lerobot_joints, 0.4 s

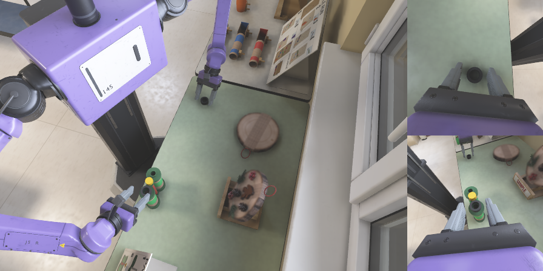R joints 58 80 92 115 114 69 -119, 336 -193 190, -25 78 -57, 95 31 0, 48. L joints 40 98 63 124 130 8 -119, 154 302 26, 13 -53 -84, -97 -24 0, 58. Torso joints 804. Base. Camera 681 -236 1041, -35 34 -87, 73 68 -2
{"right_j1.pos": 57.6, "right_j2.pos": 79.6, "right_j3.pos": 91.6, "right_j4.pos": 115.2, "right_j5.pos": 114.1, "right_j6.pos": 69.3, "right_j7.pos": -118.8, "right_grip.pos": 51, "left_j1.pos": 40.0, "left_j2.pos": 98.2, "left_j3.pos": 62.6, "left_j4.pos": 124.2, "left_j5.pos": 130.3, "left_j6.pos": 8.2, "left_j7.pos": -119.2, "left_grip.pos": 61, "t1.pos": 804.4, "forward.pos": 0.0, "left.pos": 0.0, "turn_left.pos": 0.0}

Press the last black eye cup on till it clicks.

{"right_j1.pos": 57.6, "right_j2.pos": 79.6, "right_j3.pos": 91.6, "right_j4.pos": 115.2, "right_j5.pos": 114.1, "right_j6.pos": 69.3, "right_j7.pos": -118.8, "right_grip.pos": 51, "left_j1.pos": 40.0, "left_j2.pos": 97.2, "left_j3.pos": 62.3, "left_j4.pos": 123.7, "left_j5.pos": 130.4, "left_j6.pos": 7.4, "left_j7.pos": -118.6, "left_grip.pos": 61, "t1.pos": 804.4, "forward.pos": 0.2, "left.pos": 0.0, "turn_left.pos": 0.0}
